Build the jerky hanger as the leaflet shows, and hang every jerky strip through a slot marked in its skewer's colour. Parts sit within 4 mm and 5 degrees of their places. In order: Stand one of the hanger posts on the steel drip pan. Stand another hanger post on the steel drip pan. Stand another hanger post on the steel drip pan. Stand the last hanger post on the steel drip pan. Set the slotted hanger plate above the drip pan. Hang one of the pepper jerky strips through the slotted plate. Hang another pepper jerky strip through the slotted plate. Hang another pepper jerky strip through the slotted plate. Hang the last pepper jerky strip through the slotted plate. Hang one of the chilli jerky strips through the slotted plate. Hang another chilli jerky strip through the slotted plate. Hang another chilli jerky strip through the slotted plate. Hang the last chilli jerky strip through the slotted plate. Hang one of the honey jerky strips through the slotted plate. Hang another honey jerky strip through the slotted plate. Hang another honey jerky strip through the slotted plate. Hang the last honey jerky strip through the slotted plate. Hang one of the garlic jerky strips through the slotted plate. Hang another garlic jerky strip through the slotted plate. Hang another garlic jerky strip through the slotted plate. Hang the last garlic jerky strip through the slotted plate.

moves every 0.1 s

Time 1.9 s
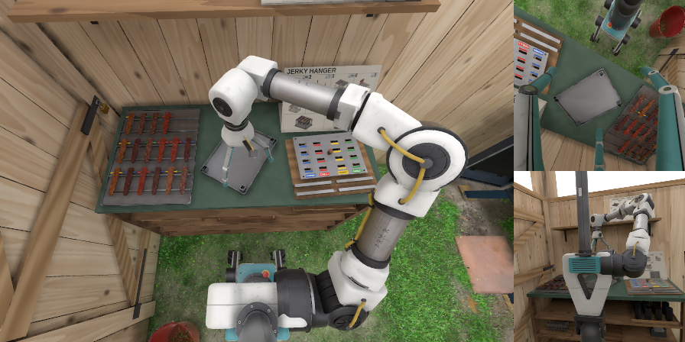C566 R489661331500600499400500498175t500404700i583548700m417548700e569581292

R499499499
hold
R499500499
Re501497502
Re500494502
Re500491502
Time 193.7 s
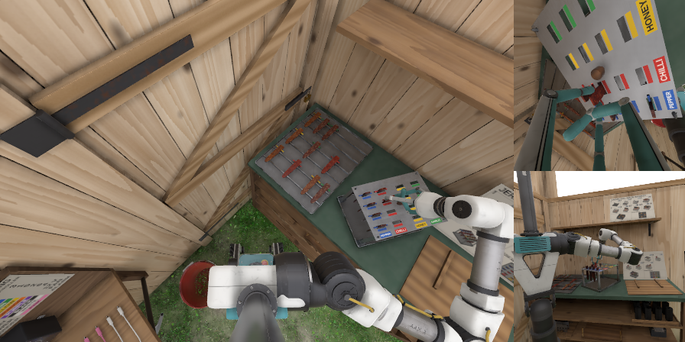C566 R632709312489592537431520430045t500482700i462478622m479512700e634681205

R499520499e497503495
R500513499
hold
hold
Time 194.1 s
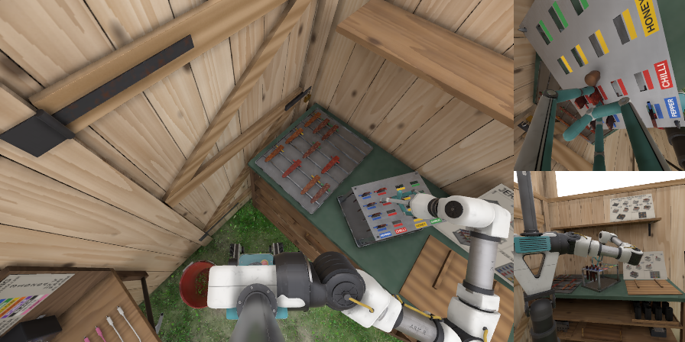C566 R633713312490593536431519430045t500482700i462478622m479512700e633681204

hold
hold
Rt500499499m498501500
hold
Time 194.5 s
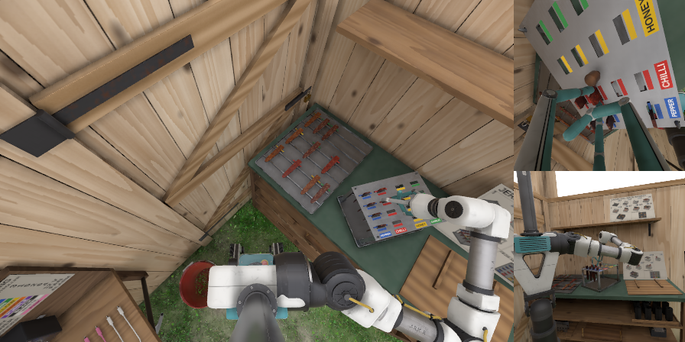C566 R633713312490593536431519430046t500481699i462478622m478513700e633681204

Rt500499500
Rt500497500
hold
Rt500497500
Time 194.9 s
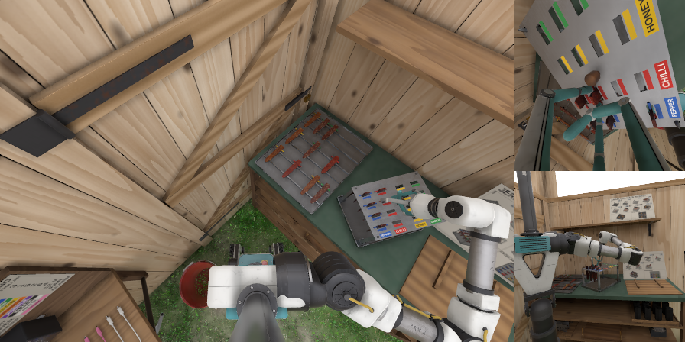C566 R633713312490593536431519430049t500478699i462478622m477513700e633681204

Rt500496501
hold
Rt500497500
hold
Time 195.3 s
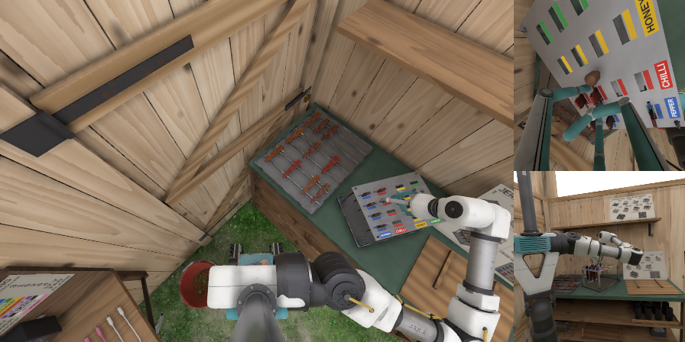C566 R633713312490593536431519430052t500473699i462478622m477513700e633681204

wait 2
R499496500
R498492500501501500500
R497485503501503500500
R494478507500505500500
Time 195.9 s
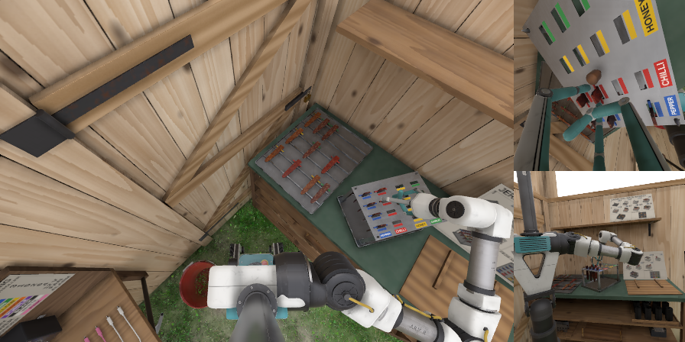C566 R633711312490593537430520431052t500473699i462478622m477513700e633681205

R490473516500509500500
R485471527500513500500e516485528
R480476538501517500500e518482538
R476483547501520500500e520476544
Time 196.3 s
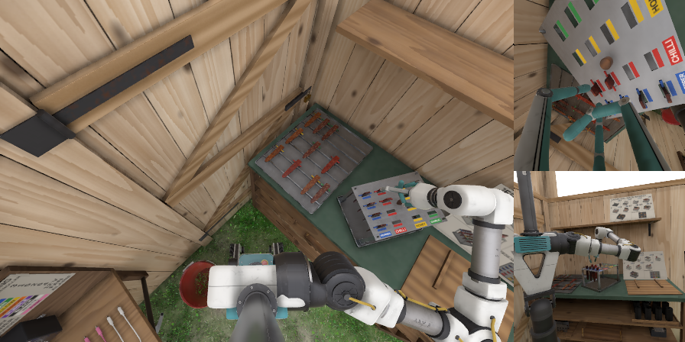C566 R629703320495593538422520441052t500473699i462478622m477513700e638676213

R472493553501522500500e519471550
R470502556501523500500e517468553
R470510557501524500500e513468558
R470517555501523500500
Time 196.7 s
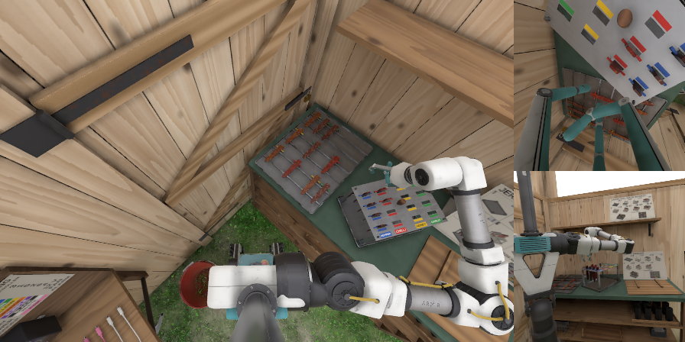C566 R621703338505593538409520463052t500473699i462478622m477513700e644665231

R470524553501523500500
R470531551501522500500
R471536548502522500500
R472540546502521500500
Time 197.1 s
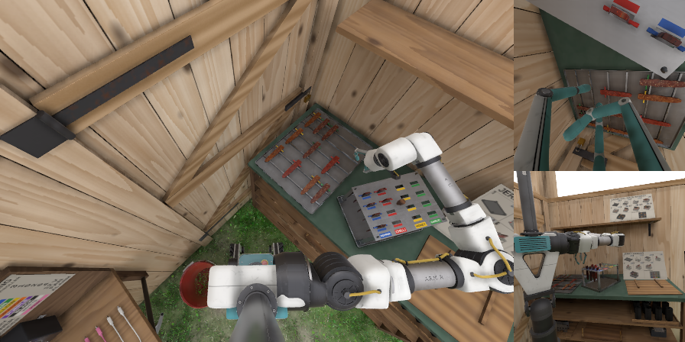C566 R612713355515592535403520488052t500473699i462478622m477513700e645653254

R473542544502520500500
R475544542502519500500
R478545540501518501500
R481547536501517501500
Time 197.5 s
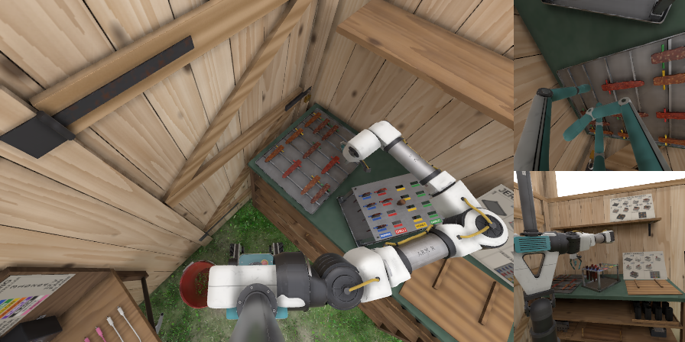C566 R604728369523592532403521511052t500473699i462478622m477513700e640648276

R486546531501515500500
R491544524501513500500
R496538518502509500500e486508528
R499531511501507500500
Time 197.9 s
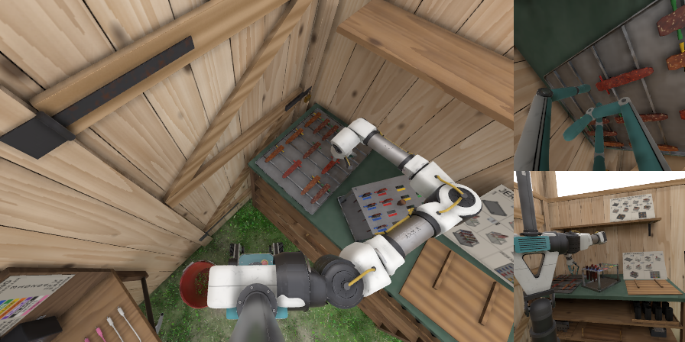C566 R601743378528592528406521526052t500473699i462478622m477513700e633649291

R501521506501504500500
R500512503
hold
R500501499
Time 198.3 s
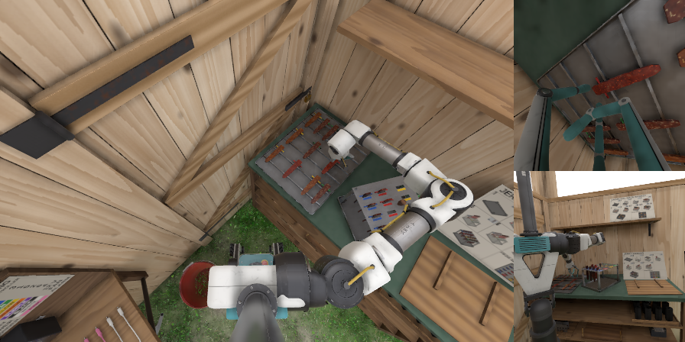C566 R602749380529592527407520530052t500473699i462478622m477513700e631650294

hold
R499499499
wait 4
R499498498
hold
hold
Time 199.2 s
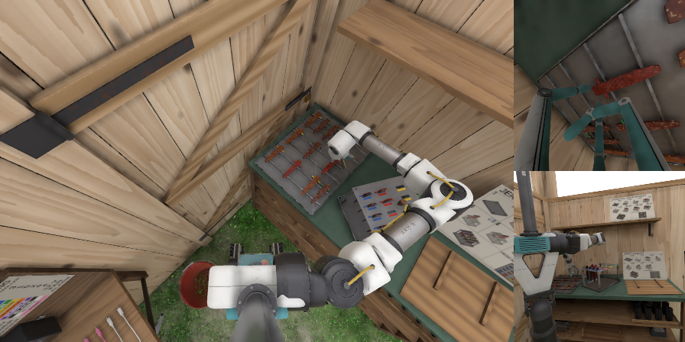C566 R602749380529592527407520530052t500473699i462478622m477513700e632650294

hold
R499506499
R500512499501500500500
R500516498
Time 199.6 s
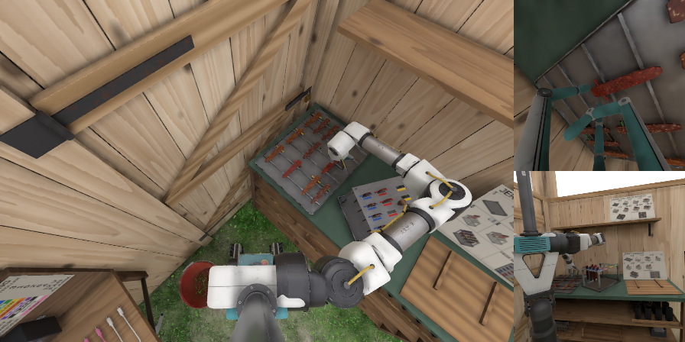C566 R602752380529592528407520530052t500473699i462478622m477513700e632651294

R500515498
R499510498
R499506499
hold
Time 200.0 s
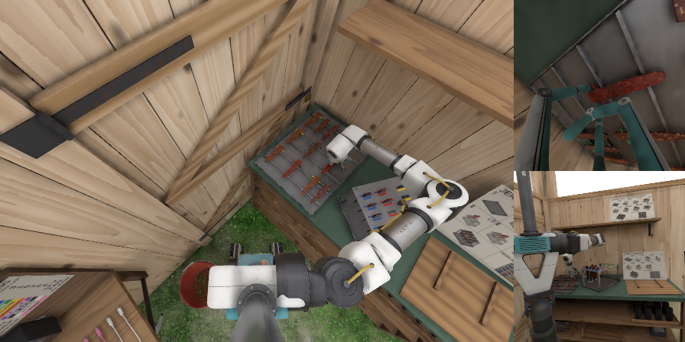C566 R602756380529592528407520530052t500473699i462478622m477513700e631653295

R499500499
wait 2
Rt500501501m503499500
hold
Rm503499500
Rt500503500m503498500
hold
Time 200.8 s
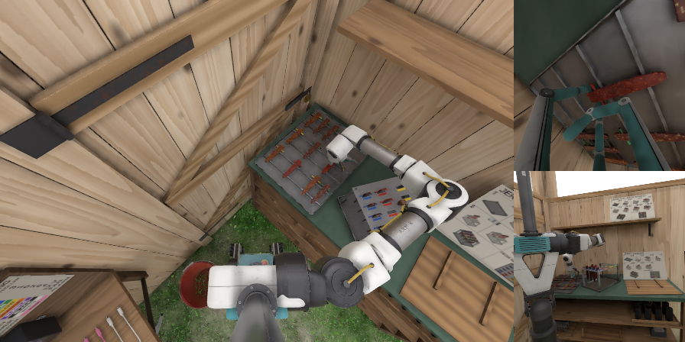C566 R602756380529592528407520530047t500476700i462478622m481511700e631653295

Rt500503500m503498500
Rt500503499m503498499
Rt500504499m504498499
hold
Rm503497499
Rm502496499
hold
Rt500502500
hold
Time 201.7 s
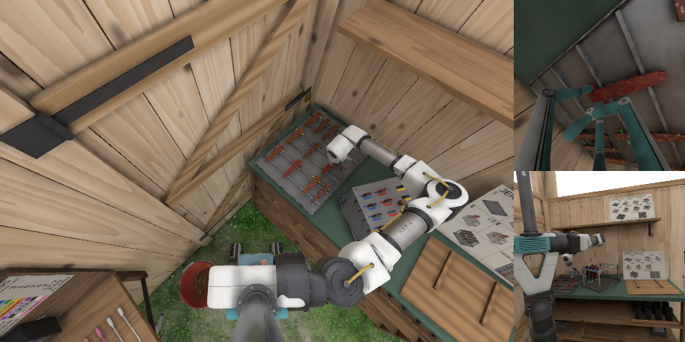C566 R602756380529592528407520530045t500478700i462478622m483511700e631653295

R499497499
R498494498
R496487497
R494478495500499501500
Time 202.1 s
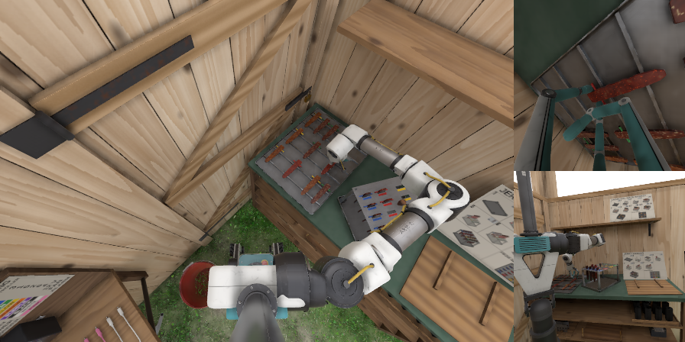C566 R602755380529592528407520530045t500478700i462478622m483511700e631652294

R492467492e506488491
R489456488500498500500
R485447484500497500500
R482442480500495500500
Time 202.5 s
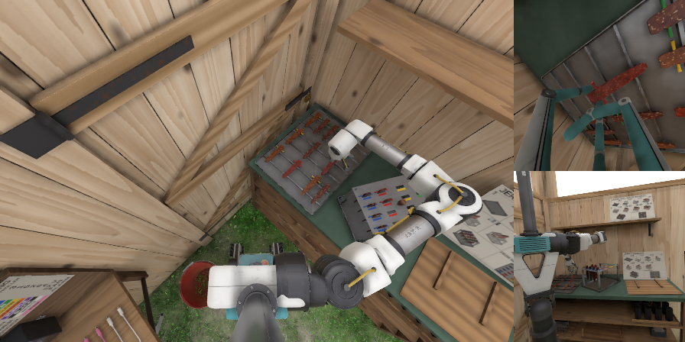C566 R598740376527592529406519527045t500478700i462478622m483510700e634648290

R483440476501494500500
R485439472501492499500
R490439469502490499500
R496439467502488499500
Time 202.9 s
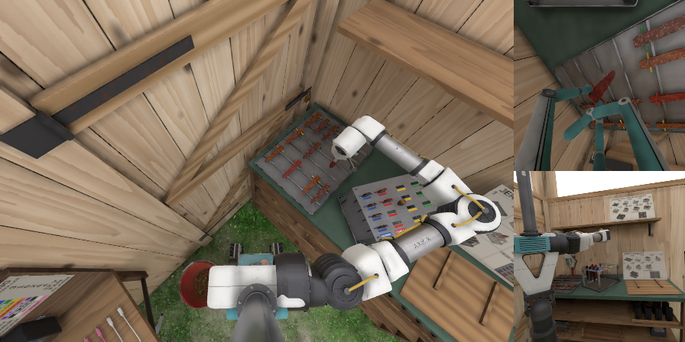C566 R594719367524591534404519518044t500478700i462478622m483510700e638645282

R503440466502486499500
R510441465502485499500
R516442465503484498500
R520443465503484498500
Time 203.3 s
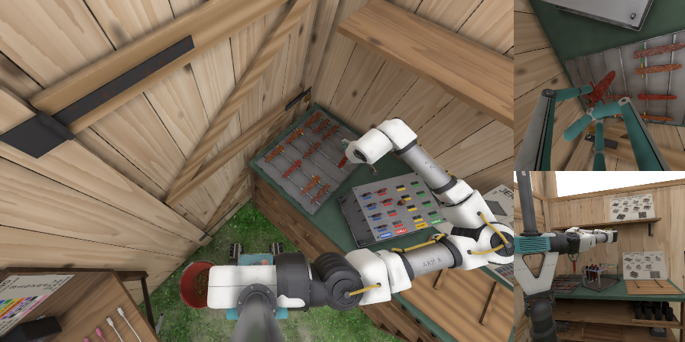C566 R597700357519589541402520501044t500478700i462478622m483510700e643646266

R522446463503483498500
R524449461503483499500
R526454458503482499500e504533444
R529460454504482499500e500540444
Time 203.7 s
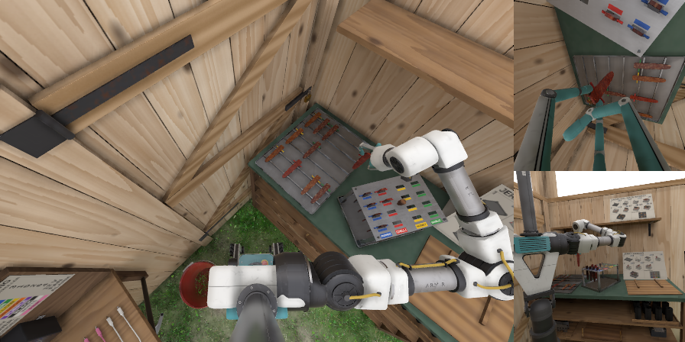C566 R605683345511587547404521482045t500478700i462478622m483510700e646653248

R532468450504481498500e496546444
R534477446504481498500e491550444
R535486444503481498500
R537492442503482499500e482544441
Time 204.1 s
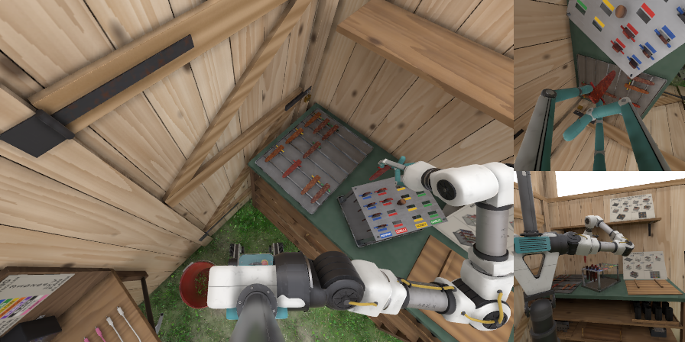C566 R616675328501585553410524463045t500478700i462478622m483510700e644669230

R537497442503482499500e477532434
R537500443503482498500e474519429
R534504446503483498500e472509432
R531509452503486498500e472506442
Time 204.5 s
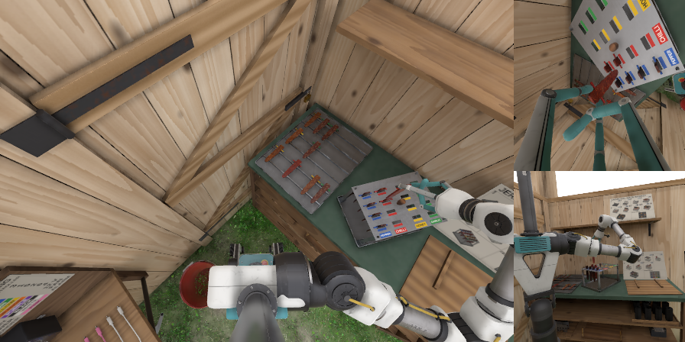C566 R628676310490583555420527446045t500478700i462478622m483510700e636678209

R524513462502489499500e474504451
R517516474501492499500e479503464
R510516484500495499500e485502476
R504512493
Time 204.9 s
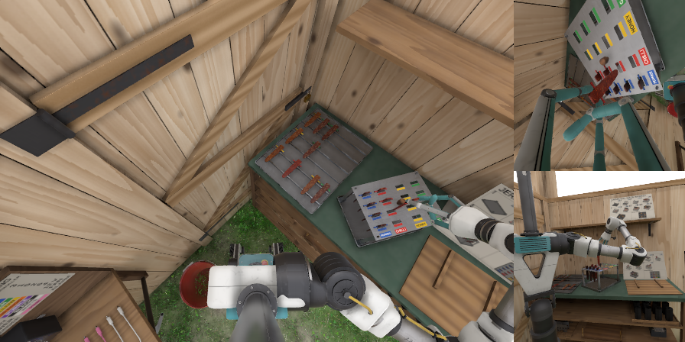C565 R634681301486582555425528440045t500478700i462478622m483510700e629679195

R501508498
hold
hold
hold
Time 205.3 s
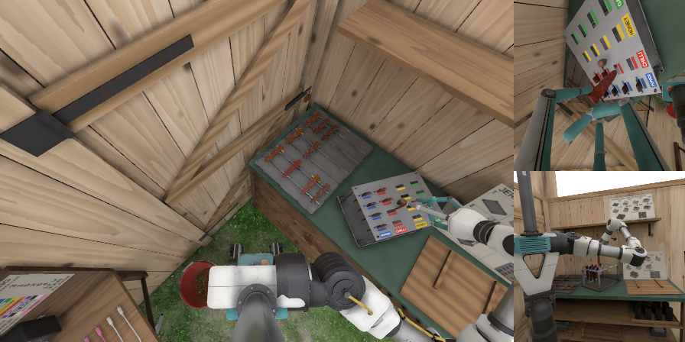C566 R634683300486582555426528439045t500478700i462478622m483510700e627679193

hold
R498499500
hold
R498500500
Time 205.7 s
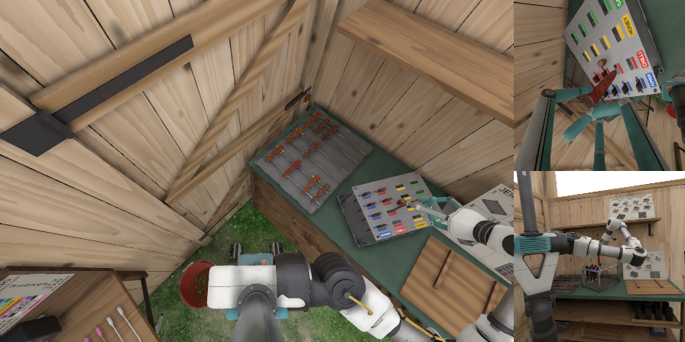C566 R634683300486582555426528439045t500478700i462478622m483510700e627679193

R499501500
R499503499
R499503498
R498504499
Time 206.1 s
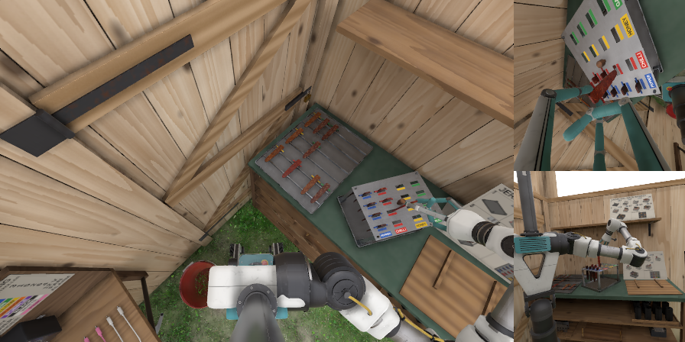C566 R634684300486582555426528439045t500478700i462478622m483510700e627680193

R498504500
R498506502
R498507503
R498508502
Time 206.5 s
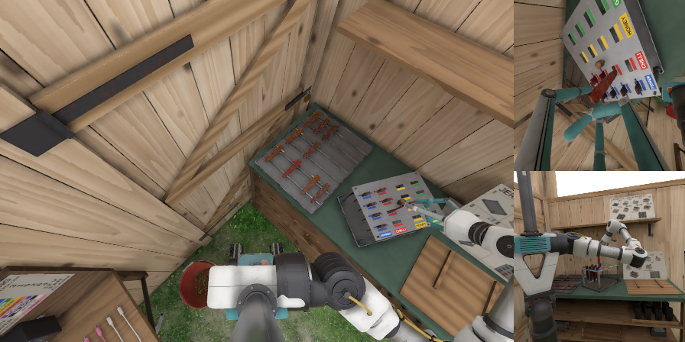C566 R634687300486582555426528439045t500478700i462478622m483510700e626681192

R498507501
R498505501501500500500
hold
hold
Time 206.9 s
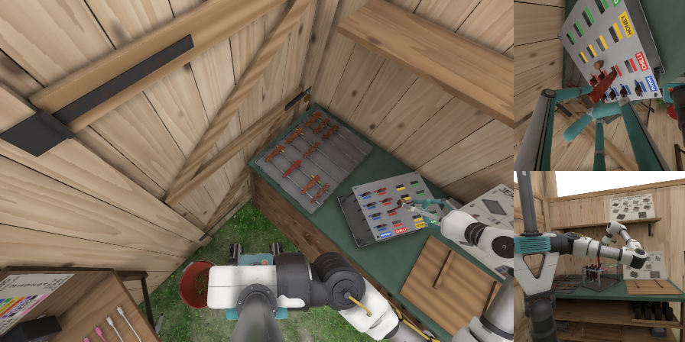C566 R634688301486582556426529440045t500478700i462478622m483510700e625682191

R499499500
hold
hold
hold
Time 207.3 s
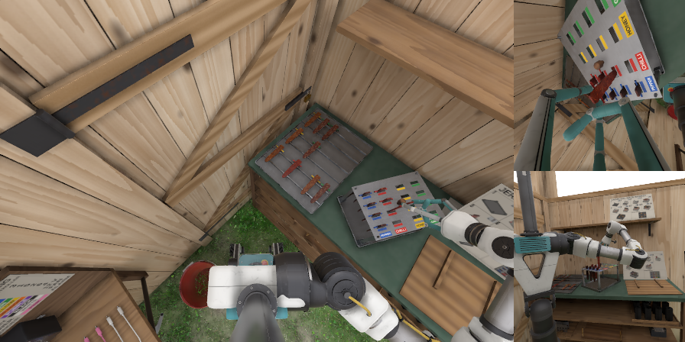C566 R634688301486582556426529440045t500478700i462478622m483510700e625682191

hold
R499499501
hold
hold
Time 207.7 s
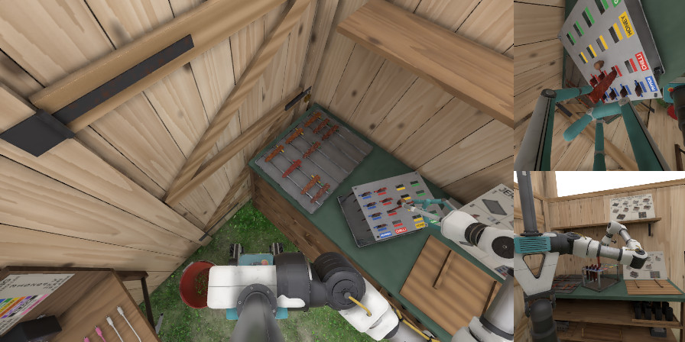C566 R634689301486582556426529440045t500478700i462478622m483510700e625682191

R498507502498501499500e500503502
R497515503496501499500
R497523504493501498500
R498528504489500497500
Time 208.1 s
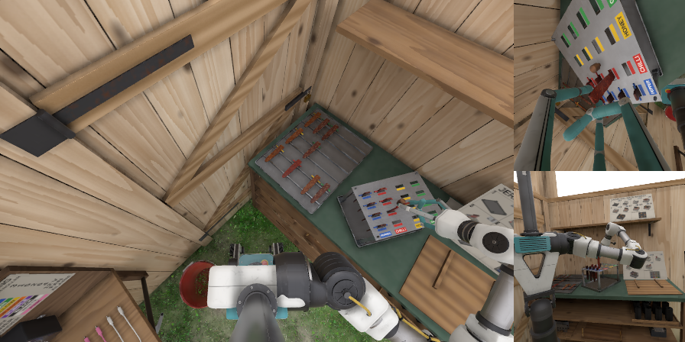C566 R634694301488585552425527439045t500478700i462478622m483510700e625682191

R497532504486500497500e510487507
R498534504485500497500e512486511
R498533504488500497500
R499530502492500498500
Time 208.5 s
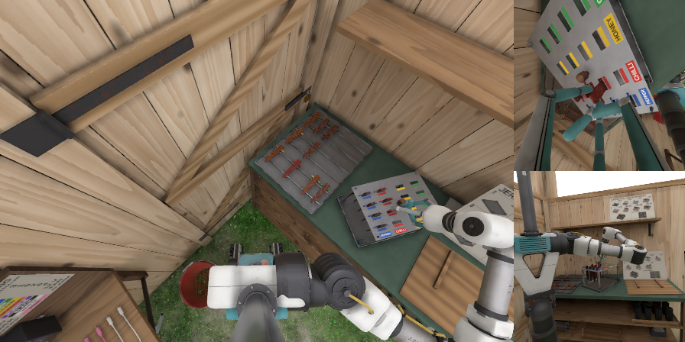C566 R634706301491592538426519435045t500478700i462478622m483510700e628677194

R500525500
R500520498
R500512498
R499506499
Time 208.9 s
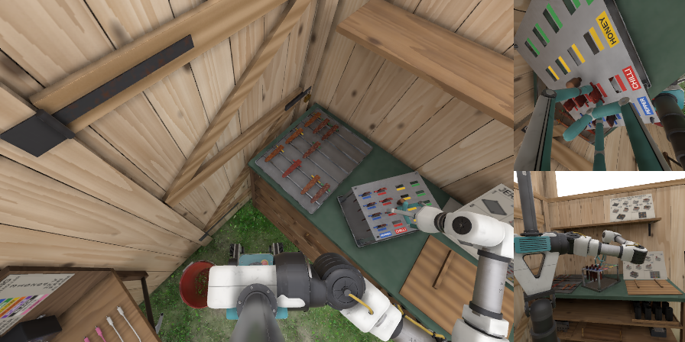C566 R634713301491593536426518435045t500478700i462478622m483510700e627677192

hold
hold
hold
Rt500499500m498501500
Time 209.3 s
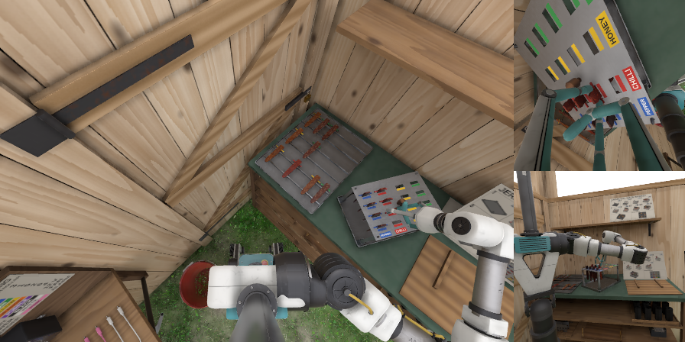C566 R634713301491593536426518435045t500478700i462478622m483510700e627677192

hold
Rt500499499
Rt500499500m498501500
Rt500498500m498501500
